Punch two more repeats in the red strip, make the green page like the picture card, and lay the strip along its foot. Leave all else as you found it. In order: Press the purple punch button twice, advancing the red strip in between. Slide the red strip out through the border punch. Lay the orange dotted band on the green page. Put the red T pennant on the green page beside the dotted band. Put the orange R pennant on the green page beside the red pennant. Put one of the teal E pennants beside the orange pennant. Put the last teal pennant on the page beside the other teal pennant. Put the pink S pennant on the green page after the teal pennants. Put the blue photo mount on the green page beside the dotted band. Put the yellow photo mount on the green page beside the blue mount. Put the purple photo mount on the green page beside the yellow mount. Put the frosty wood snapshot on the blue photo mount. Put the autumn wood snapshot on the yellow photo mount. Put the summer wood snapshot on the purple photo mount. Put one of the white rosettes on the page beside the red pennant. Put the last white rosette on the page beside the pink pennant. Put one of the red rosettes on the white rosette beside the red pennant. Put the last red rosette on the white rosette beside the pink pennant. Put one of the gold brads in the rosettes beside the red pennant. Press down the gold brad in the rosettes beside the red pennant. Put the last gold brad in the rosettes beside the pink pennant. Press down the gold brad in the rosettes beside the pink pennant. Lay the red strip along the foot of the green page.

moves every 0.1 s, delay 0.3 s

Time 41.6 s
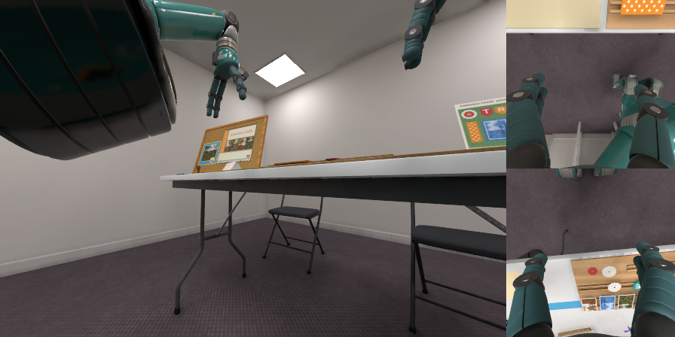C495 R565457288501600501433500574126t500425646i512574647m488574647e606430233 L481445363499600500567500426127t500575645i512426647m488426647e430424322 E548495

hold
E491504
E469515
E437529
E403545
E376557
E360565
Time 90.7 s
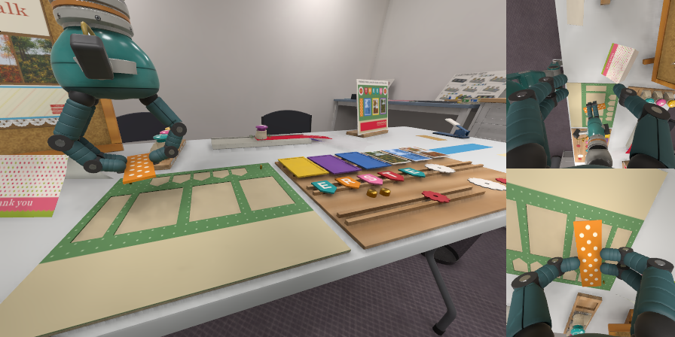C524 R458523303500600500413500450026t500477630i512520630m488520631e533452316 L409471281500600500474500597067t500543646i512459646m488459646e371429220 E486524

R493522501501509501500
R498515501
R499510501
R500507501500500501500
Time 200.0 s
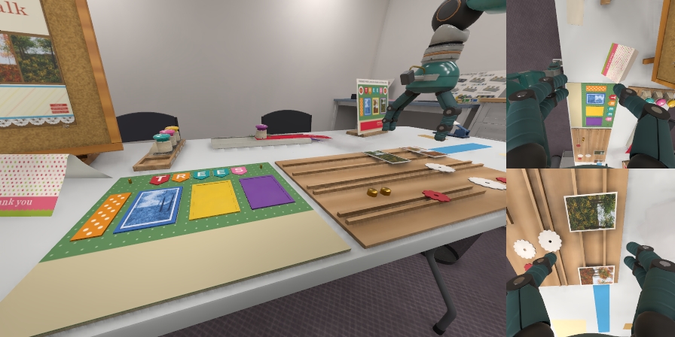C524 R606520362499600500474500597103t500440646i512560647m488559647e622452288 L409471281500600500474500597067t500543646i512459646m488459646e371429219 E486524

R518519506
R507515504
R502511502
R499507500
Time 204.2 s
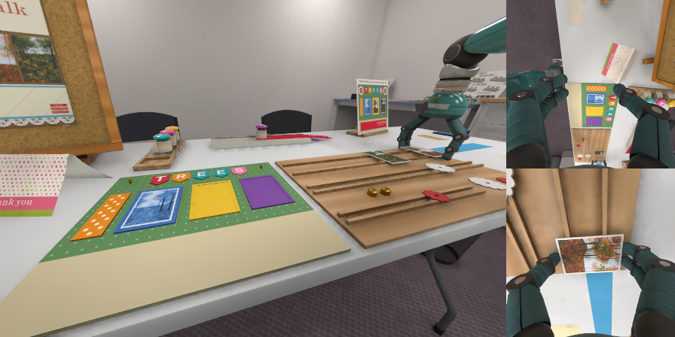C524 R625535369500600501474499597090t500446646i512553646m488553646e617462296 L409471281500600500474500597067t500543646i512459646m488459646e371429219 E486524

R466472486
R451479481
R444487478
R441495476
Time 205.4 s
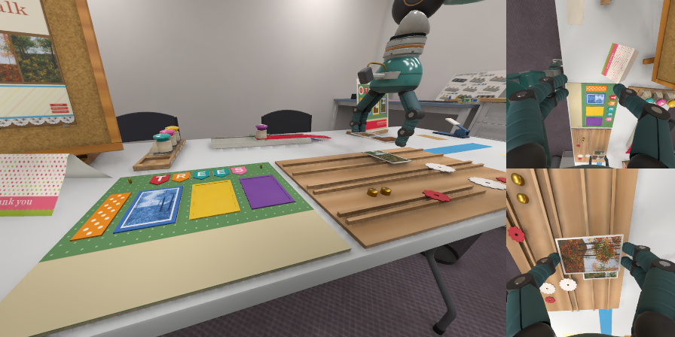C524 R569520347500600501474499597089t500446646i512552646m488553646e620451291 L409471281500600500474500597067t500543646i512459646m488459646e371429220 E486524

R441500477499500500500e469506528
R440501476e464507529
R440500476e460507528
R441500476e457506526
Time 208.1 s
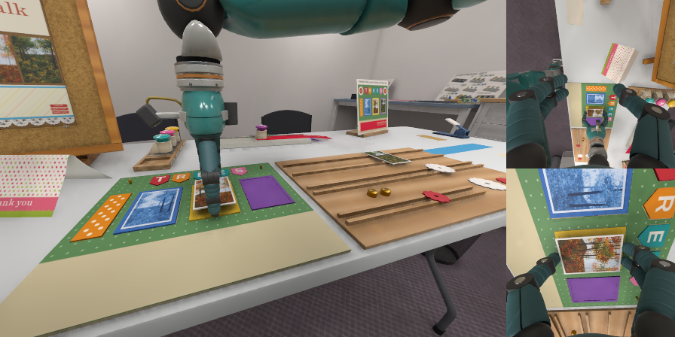C524 R483535312499600500474499597089t500446646i512552646m488553646e557468321 L409471281500600500474500597067t500543646i512459646m488459646e371429219 E486524

hold
hold
hold
hold
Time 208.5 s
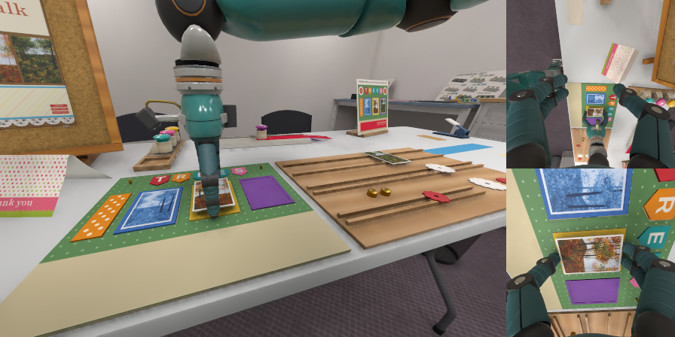C524 R482536312499600501474499597089t500446646i512552646m488553646e556468321 L409471281500600500474500597067t500543646i512459646m488459646e371429219 E486524

hold
Rt500502500i500499500m500499500
Rt500499500i500500501m500500501
Rt500498500i500502500m500502500
Rt500497500i500503500m500503500
Rt500497500i500503500m500504500
Ri500503500m500503500
hold
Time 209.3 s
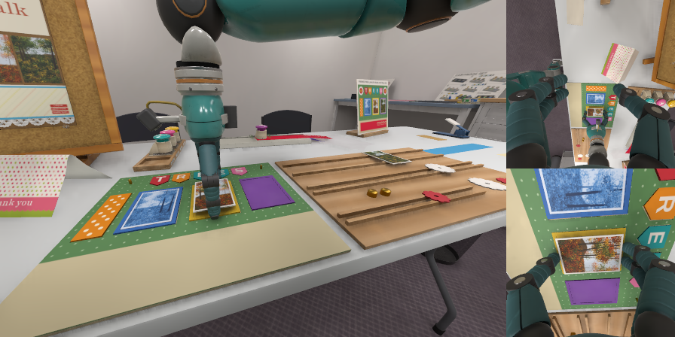C524 R482536312499600501474499597091t500445646i512553647m488554647e556468321 L409471281500600500474500597067t500543646i512459646m488459646e371429219 E486524

hold
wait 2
R500492500t500497500i500503500m500503500
R503482501
R514472506m500502500
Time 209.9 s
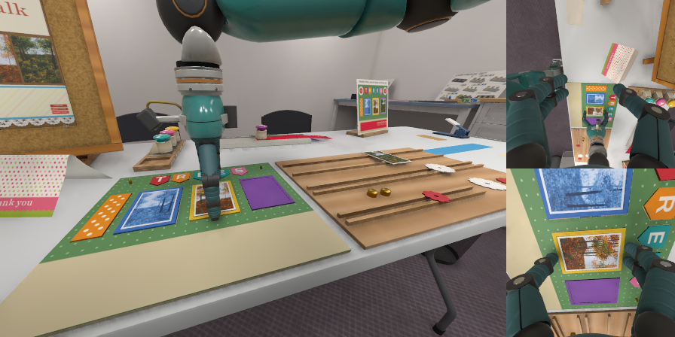C524 R482536312499600501474499597097t500442646i512557647m488557647e556468321 L409471281500600500474500597067t500543646i512459646m488459646e371429219 E486524

R527467511
R542473518e543479495
R552483522
R557492524
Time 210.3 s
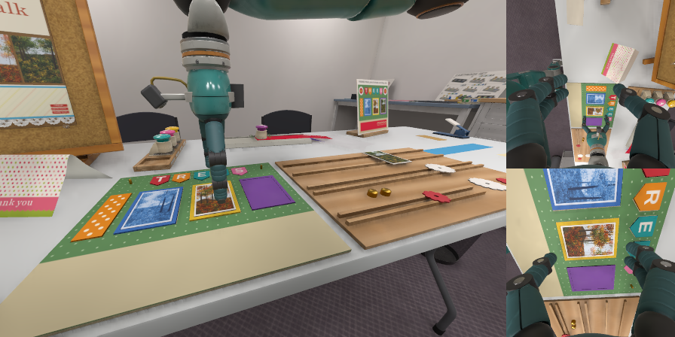C524 R487527314499600502474498597102t500440646i512559647m488559647e560465321 L409471281500600500474500597067t500543646i512459646m488459646e371429219 E486524

R558498524
R559499525
R558500525
R558500525
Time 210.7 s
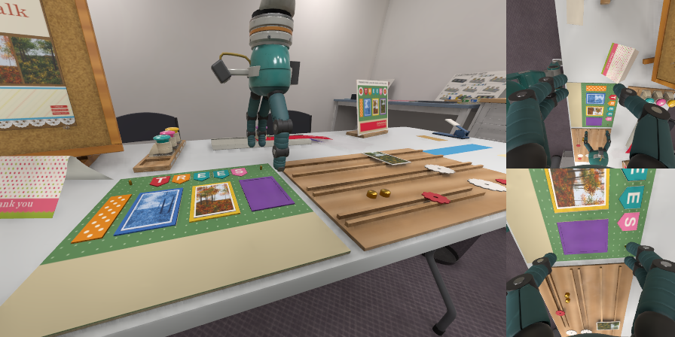C524 R509521323499600501474498597103t500440646i512559647m488559647e581459317 L409472281500600500474500597067t500543646i512459646m488459646e371429219 E486524

R557500524e537490475
R558500525
R557500525
R558499525
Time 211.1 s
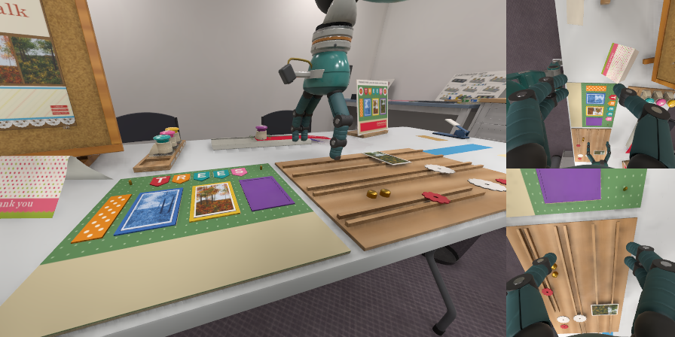C524 R534521334499600501474499597103t500440646i512559647m488559647e602457307 L409471281500600500474500597067t500543646i512459646m488459646e371429219 E486524

R559501525
R558502525
R557505524
R551511522e506500493
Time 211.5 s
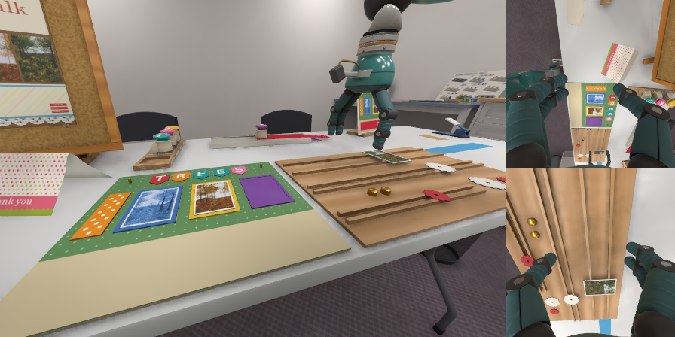C524 R559520345499600501474499597103t500440646i512559647m488559647e614453297 L409470281500600500474500597067t500543646i512459646m488459646e371429220 E486524

R544517519e503502497
R530518513e501504500
R515518505
R505514502
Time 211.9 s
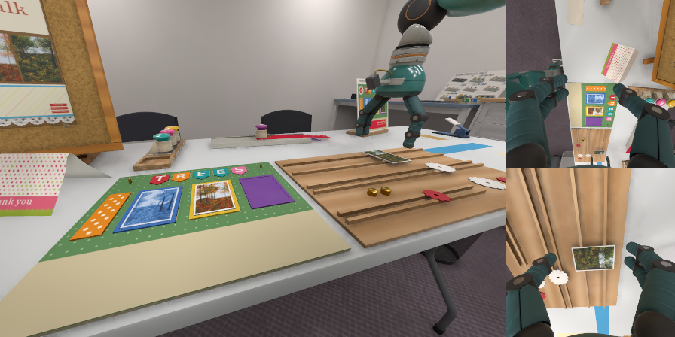C524 R583523355499600501474499597103t500440646i512559647m488559647e620452291 L409471281500600500474500597067t500543646i512459646m488459646e371429220 E486524

R501509501
R499506500
R499504500
R500502500
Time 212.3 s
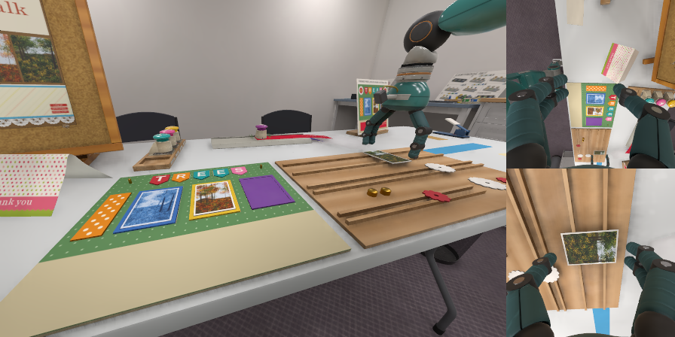C524 R589530358500600501474499597103t500440646i512559647m488559647e620454291 L409471281500600500474500597067t500543646i512459646m488459646e371429220 E486524

hold
hold
hold
hold
R499501500
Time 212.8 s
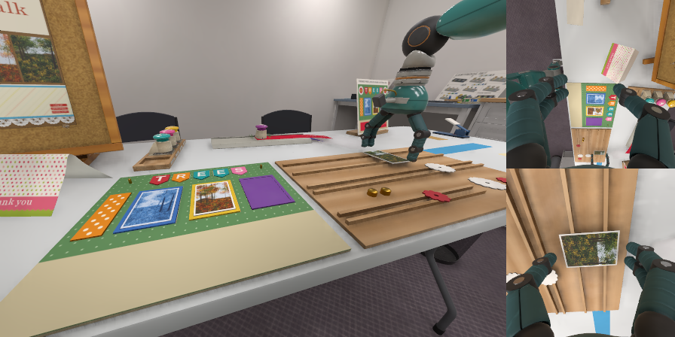C524 R589532358500600501474499597103t500440646i512559647m488559647e620455292 L409471281500600500474500597067t500543646i512459646m488459646e371429220 E486524

R499504499
R499506499
R500506500
R500506500
R500506500
R500506500
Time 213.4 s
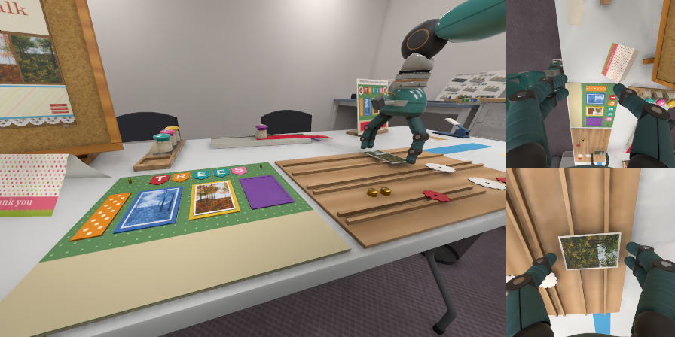C524 R589533358500600501474499597103t500440646i512559647m488559647e620456292 L409471281500600500474500597067t500543646i512459646m488459646e371429220 E486524

R500505500
R500505500
R500500500
hold
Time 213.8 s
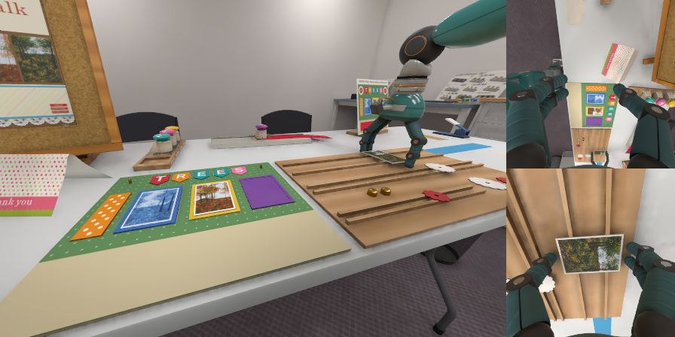C524 R589536358500600501474499597103t500440646i512559647m488559647e619457292 L409471281500600500474500597067t500543646i512459646m488459646e371429220 E486524

hold
hold
hold
hold
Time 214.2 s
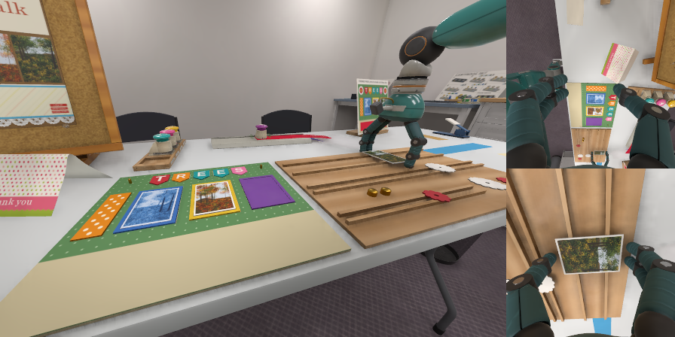C524 R589536358500600501474499597103t500439646i512560647m488560647e619457292 L409471281500600500474500597067t500543646i512459646m488459646e371429220 E486524

Rt500508500i500494500m500494500
Rt500512500i500488500m500488500
Rt500507500i500499500m500499500
R501500500t500501500i500500501m500500501
Ri500501500m500501500
R500500500
Rt500501500m500498500
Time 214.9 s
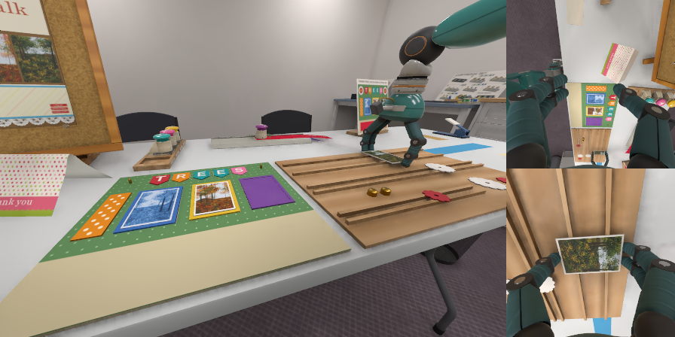C524 R589536358500600501474499597091t500447645i512555647m488555647e619457292 L409471281500600500474500597067t500543646i512459646m488459646e371429220 E486524

Rt500502500i500498500m500498500
hold
R500498500m500498500
R500494500t500502500
R498487499i500498500
R493477497m500498500
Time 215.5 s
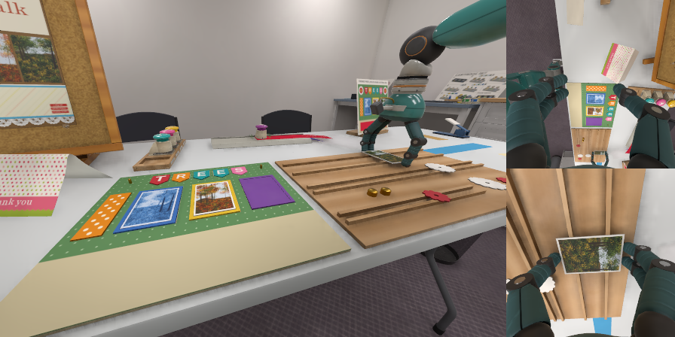C524 R589536358500600501474499597090t500447646i512554647m488554647e619457292 L409471281500600500474500597067t500543646i512459646m488459646e371429220 E486524

R483471493
R468472486
R456478480t500503500
R447487476
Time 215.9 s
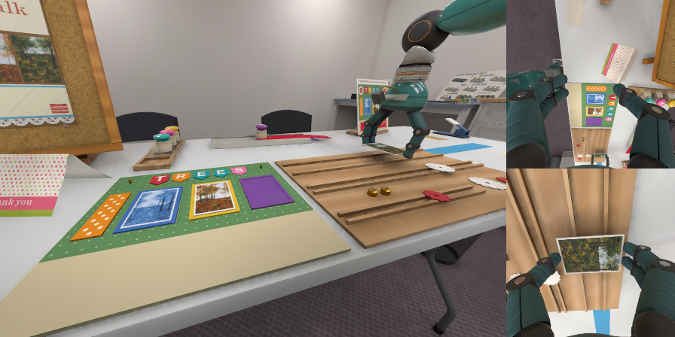C524 R587528357500600501474499597090t500447645i512554647m488554647e620455291 L409471281500600500474500597067t500543646i512459646m488459646e371429220 E486524

R444494474
R443498473e483501518
R443500473
R443500474
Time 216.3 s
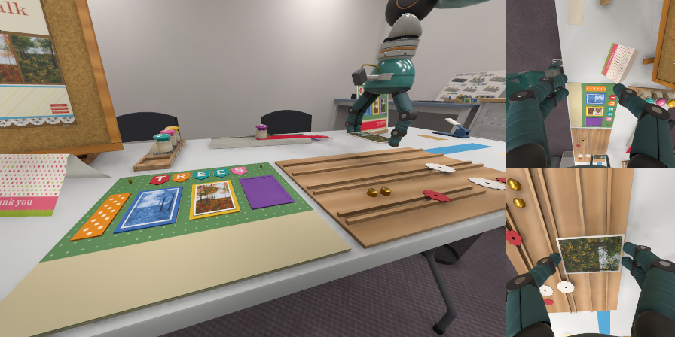C524 R567520348500600502474498597089t500447645i512554647m488554647e619452292 L409471281500600500474500597067t500543646i512459646m488459646e371429220 E486524

R444500474499500500500
R443500474
R444502474e463506526
R443505474e456507526
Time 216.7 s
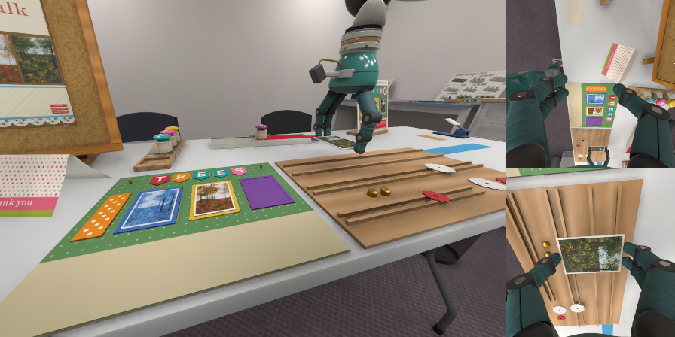C524 R542520336500600502474499597089t500447645i512554647m488554647e610454301 L409471281500600500474500597067t500543646i512459646m488459646e371429220 E486524

R447509475e455510523
R456516479e462512517
R467521485
R479521491
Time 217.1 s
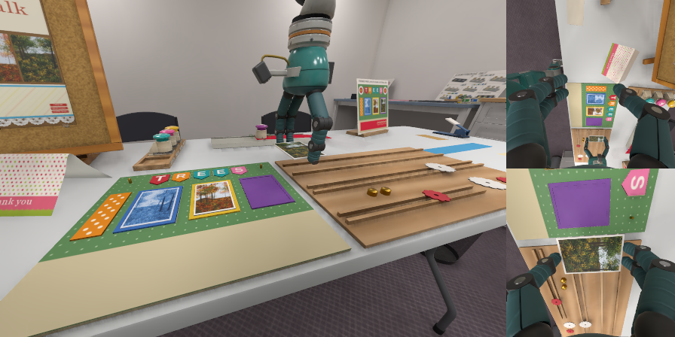C524 R517521325500600501474499597089t500447645i512554647m488554647e594457312 L409471281500600500474500597067t500543646i512459646m488459646e371429220 E486524

R490519495
R497513498
R500509499
R500506500
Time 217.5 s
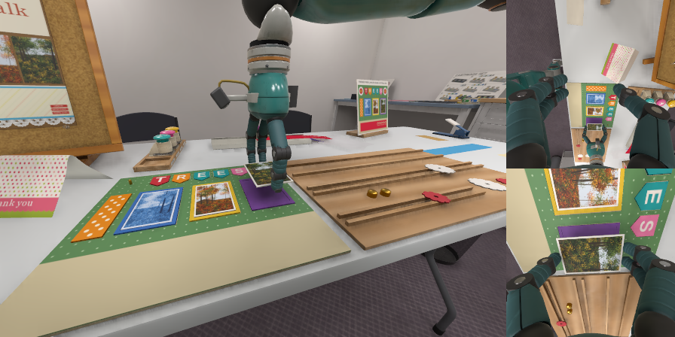C524 R505530319500600501474499597089t500447645i512554647m488554647e580464318 L409471281500600500474500597067t500543646i512459646m488459646e371429219 E486524

R500505500
hold
hold
hold
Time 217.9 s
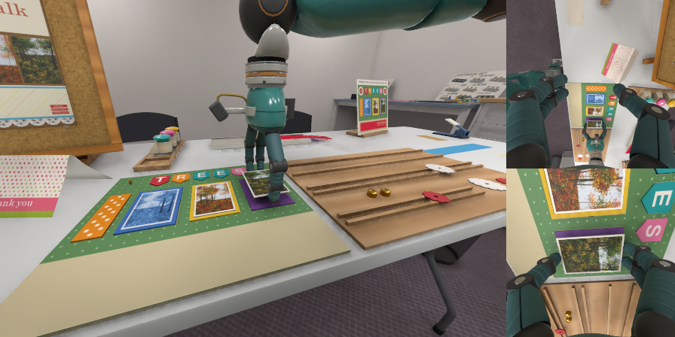C524 R505534318500600501474499597089t500447645i512554647m488554647e579466318 L409471281500600500474500597067t500543646i512459646m488459646e371429219 E486524

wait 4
R500502500
R500504500
R500505499
R500503499
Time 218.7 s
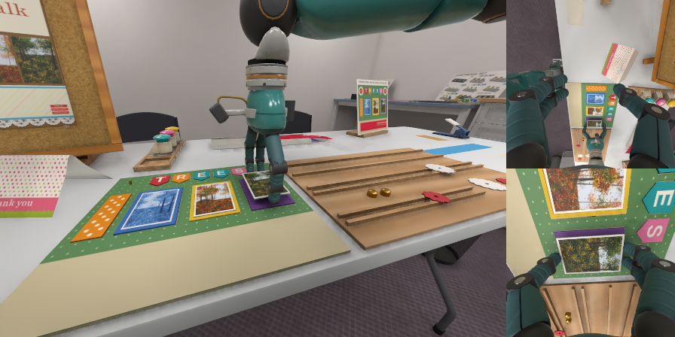C524 R505535318500600501474499597089t500447645i512554647m488554647e579467318 L409471281500600500474500597067t500543646i512459646m488459646e371429219 E486524

R501502500
hold
R500500500
hold
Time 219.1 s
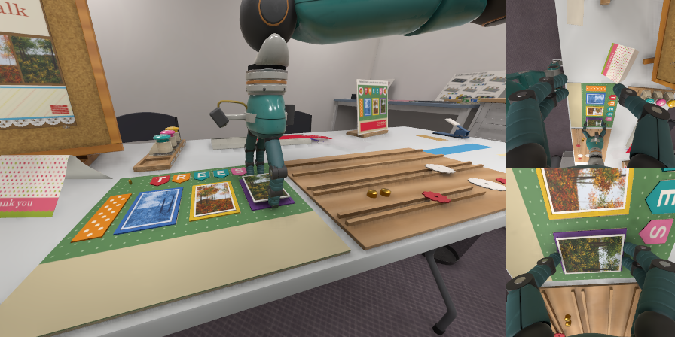C524 R505536318500600501474499597089t500447645i512554647m488554647e579468318 L409471281500600500474500597067t500543646i512459646m488459646e371429219 E486524

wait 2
Rt500501500i500499500m500499500
Rt500501500i500500501m500500501
Rt500498500i500502500m500502500
Rt500497500i500503500m500503500
Rt500497500
Rt500497500
